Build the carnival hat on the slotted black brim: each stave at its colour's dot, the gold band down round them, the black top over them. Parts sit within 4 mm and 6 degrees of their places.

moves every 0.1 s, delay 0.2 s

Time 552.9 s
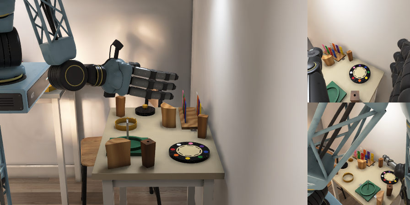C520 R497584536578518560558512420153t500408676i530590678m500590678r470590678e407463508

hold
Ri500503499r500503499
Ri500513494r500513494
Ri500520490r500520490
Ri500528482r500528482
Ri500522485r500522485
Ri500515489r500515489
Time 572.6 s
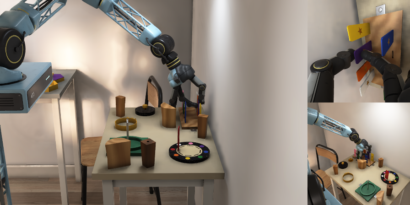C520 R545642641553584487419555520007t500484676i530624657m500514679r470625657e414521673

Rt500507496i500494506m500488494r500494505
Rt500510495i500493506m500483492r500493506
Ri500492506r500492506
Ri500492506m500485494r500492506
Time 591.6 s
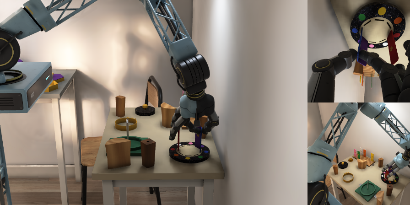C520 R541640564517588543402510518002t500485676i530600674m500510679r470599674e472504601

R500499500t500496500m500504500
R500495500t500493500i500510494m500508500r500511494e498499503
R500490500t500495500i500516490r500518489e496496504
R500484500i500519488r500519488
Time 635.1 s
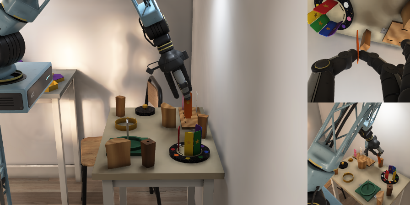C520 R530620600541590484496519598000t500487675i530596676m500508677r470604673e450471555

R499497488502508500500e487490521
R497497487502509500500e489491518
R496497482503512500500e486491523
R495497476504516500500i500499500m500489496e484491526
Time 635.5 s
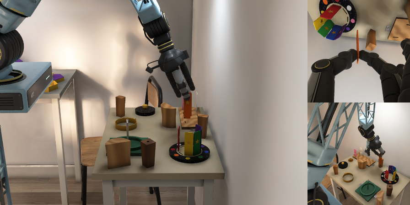C520 R530618595539590482508516598000t500487675i530596676m500508677r470604673e443466566

R495495473504519500500e484491525
R495495471504520499500e486493521
R495496471504520499500e488495519
R494497471505520499500e490496516
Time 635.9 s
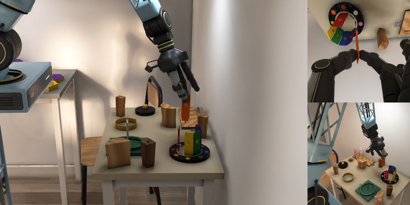C520 R528617585535591479532510594000t500487675i530595676m500508677r470604673e437462575

R494496471504520498500e491496515
R494496471504520498500e492497514
R494496472504520498500e493499515
R495497472504520497500e495499514
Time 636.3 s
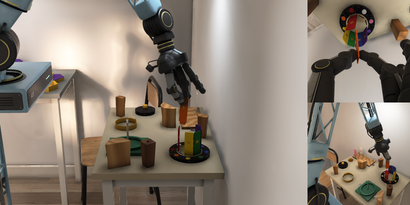C520 R525615573531592476557502582000t500487675i530595676m500508677r470604673e433460581

R495497472503519497500e496500513
R495497474502517497500e497501512
R496498484502511498500e498501509
hold
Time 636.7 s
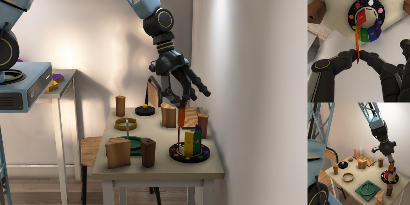C520 R523614562528592473576496564000t500487675i530595676m500508677r470604673e431460586

R500500499
R500500499499500501500
R500500500
hold
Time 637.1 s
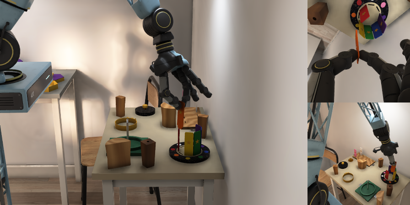C520 R522614560527592473579495561000t500487675i530595676m500508677r470604673e431460587

hold
R499505504501500497500
R498511508502501495500
R499523508
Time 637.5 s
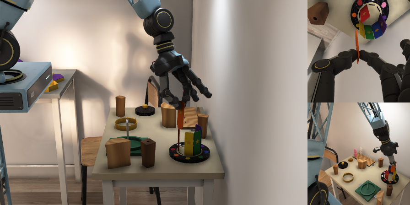C520 R523614560528592473579494561000t500487675i530595676m500508677r470604673e431460588

R501532504
R502541500
R501541500
R500534502
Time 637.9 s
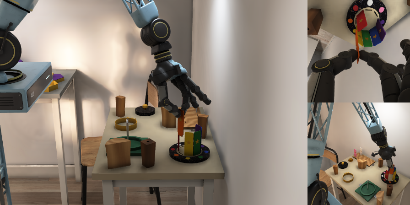C520 R523626563530592474579491560000t500487675i530595676m500508677r470604673e439467597

R500525501
R500513500
hold
hold
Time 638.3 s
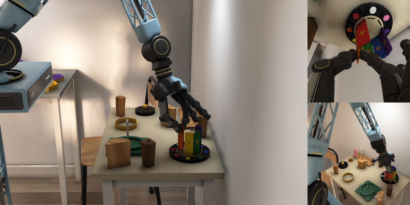C520 R523638563531591474579491560000t500487675i530595676m500508677r470604673e446475603

hold
R500500500
hold
R501502500
R501503500
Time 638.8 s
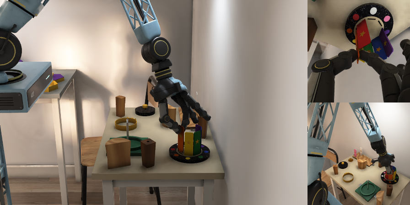C520 R523638563531591474579491560000t500487675i530595676m500508677r470604673e446475603

R501504500
R500504500
R500504500
R500505500
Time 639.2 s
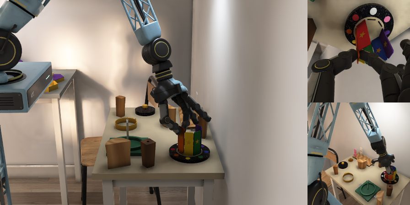C520 R523639563531591474579491560000t500487675i530595676m500508677r470604673e447476603

R500505500
R499505500
R500505500
R500504500
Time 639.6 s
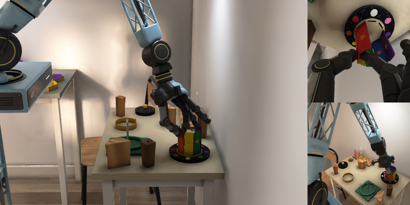C520 R523641563531591474579491560000t500487675i530595676m500508677r470604673e449478604

hold
R500500500
hold
hold
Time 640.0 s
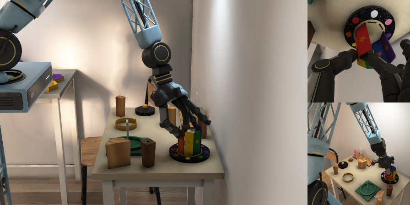C520 R523642563531591474579491560000t500487675i530595676m500508677r470604673e449478605

hold
hold
hold
Rt500509496r500504497
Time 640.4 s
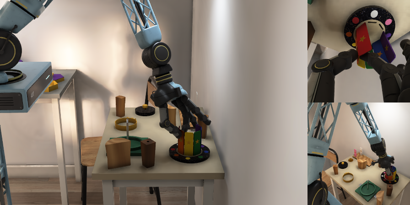C520 R523642563531591474579491560000t500487675i530595676m500508677r470604673e449478604

R499499499t500504498m500495498r500502499
Rt500499500m500499500r500501500
Rm500501500
hold
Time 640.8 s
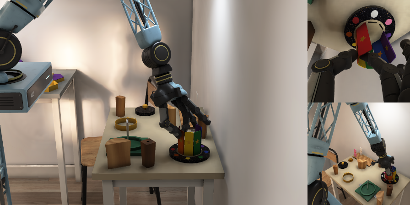C520 R523642563531591474579491560000t500486675i530595676m500508677r470605672e449478604

Rt500499500m500501500
R500499500t500498500i500502499m500502500r500502499
R500496500t500494500i500505497m500506500r500504497
R500491500t500494500i500516491m500508500r500508494
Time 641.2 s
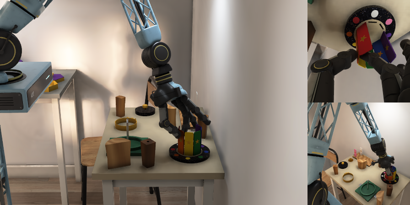C520 R523642563531591474579491560003t500484675i530595676m500510678r470604673e449478604

R500483500i500520488r500510493
R500477500t500499501i500519488r500513491
R500483500i500512491r500513490
Ri500509493
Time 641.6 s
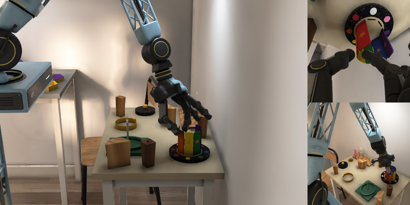C520 R523636563531591474579491561015t500479675i530614665m500518678r470615665e445474602

Ri500507495
Ri500504497r500503497
R500499500i500502498
Rr500502498
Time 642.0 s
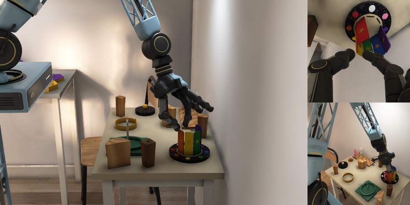C520 R523634563531591474579491560015t500480676i530624657m500518678r470623659e444472601

Ri500501499r500504496
hold
Rr500504496
hold
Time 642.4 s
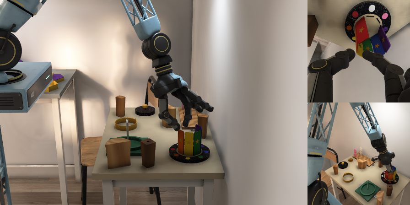C520 R523634563531591474579491560015t500480676i530625657m500518678r470622659e444472601

Rr500504496
hold
hold
R502496509499493501500t500498500m500502500
R504493518498486503500
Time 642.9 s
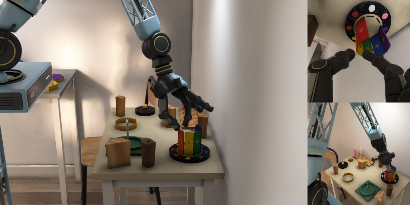C520 R523634563531591474579491560015t500480676i530625657m500518678r470622659e444472601

R506493525497482504500
R506497527497481504500
R507499530496480503500
R506498530496480503500
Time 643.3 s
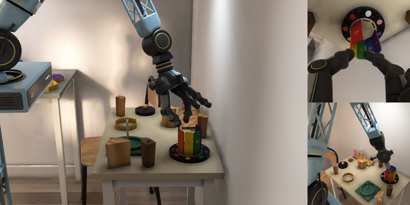C520 R525632570532592477567496574018t500478676i530625657m500520678r470622659e442471600

R506499529496480503500
R507499529496480503500
R507500529496479503500
R506500530496479502500
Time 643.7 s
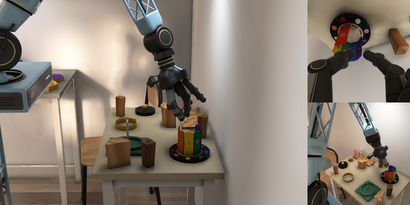C520 R528631582534592480543503590019t500478676i530625657m500520678r470622659e442471600

R506500529496480502500
R506500530495480501500
R506500529495480501500
R505501530495480501500
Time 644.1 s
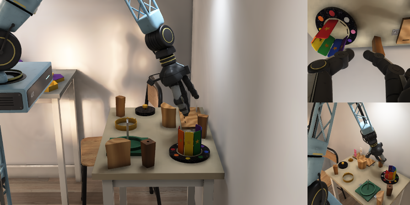C520 R530631595536592484516511598019t500478676i530625657m500520678r470622659e442471601

R506501529495480500500
R507501530495480499500
R506501530495480499500
R506500529495480499500
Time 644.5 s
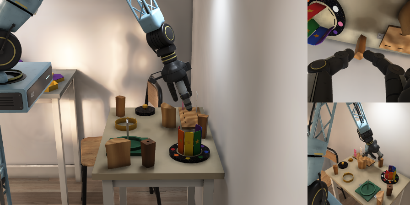C520 R533632607539591488488518597019t500478676i530625657m500520678r470622659e442473605

R506500528496480499500
R506501529496480498500
R506502529496480498500
R506502530495479498500
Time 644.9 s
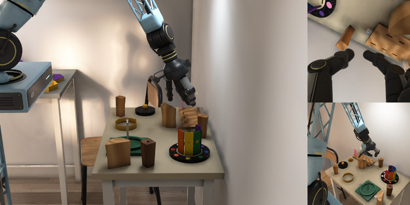C520 R536632619543590493461525589019t500478676i530625657m500520678r470622659e443474608

R507501529496480497500
R506500529496480497500
R506501529496480496500
R506501529497480496500
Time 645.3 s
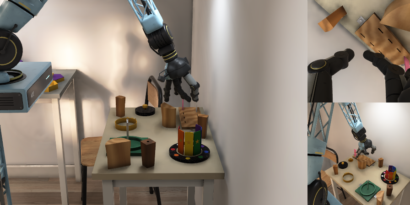C520 R538633631547588500439532573019t500478676i530625657m500520678r470622659e443477613

R506502529497480496500
R507500528497480496500
R507501528497479495500
R507501529498480495500e488514533
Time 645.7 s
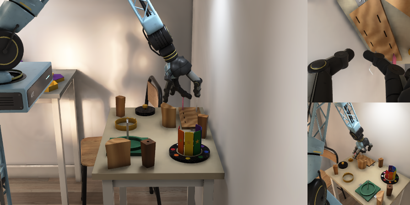C520 R541633643550586509423539551019t500478676i530625657m500520678r470622659e441480621

R506501530498480495500
R507501528498480495500
R507501526499481495500
R506501526499483495500
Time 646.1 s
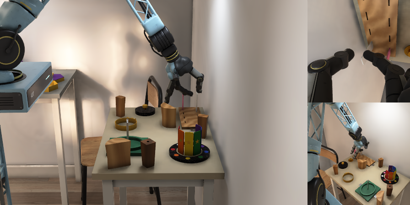C520 R544634655551584520415546526019t500478676i530625657m500520678r470622659e437485632

R504500515500489497500
hold
hold
R500500499
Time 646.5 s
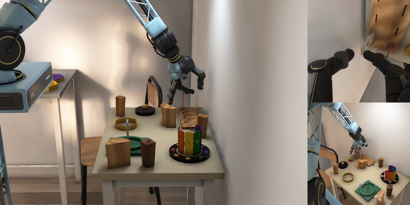C520 R545634664550581529414550508019t500478676i530625657m500520678r470622659e437489636

hold
hold
hold
R500500499
